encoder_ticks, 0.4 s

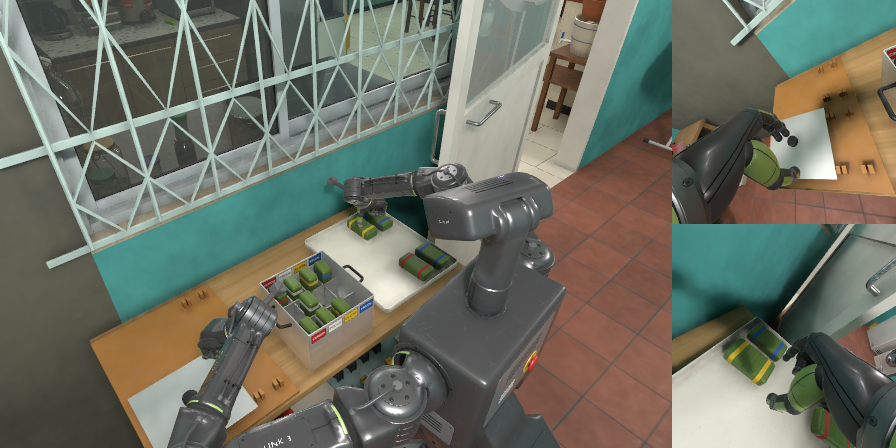R joints 93 32 -119 57 68 -81 119, 621 -400 107, 7 -5 -100, 9 -99 6, 38, tips 16 10 124, 15 83 125, 6 43 74, -10 40 66, -22 39 60. L joints 95 71 -91 132 56 -83 79, 432 282 218, 1 0 -100, -96 -28 -2, 50, tips 15 -14 124, 24 -79 125, 7 -79 125, -10 -40 66, -22 -39 60. Torso joints 337. Base. Camera -184 574 1089, 55 -56 -62, -72 -70 -1
3101,2410,695,2701,2816,1127,3404,38,16,10,124,15,83,125,6,43,74,-10,40,66,-22,39,60,3127,2854,1008,3546,2686,1102,2948,50,15,-14,124,24,-79,125,7,-79,125,-10,-40,66,-22,-39,60,337,0,0,2048

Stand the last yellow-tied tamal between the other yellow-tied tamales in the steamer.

3016,2365,734,2523,2849,1161,3417,38,16,11,124,15,83,125,6,44,74,-10,40,66,-21,39,59,3127,2854,1008,3546,2686,1102,2948,50,15,-14,124,24,-79,125,7,-79,125,-10,-40,66,-21,-39,59,337,0,0,2048
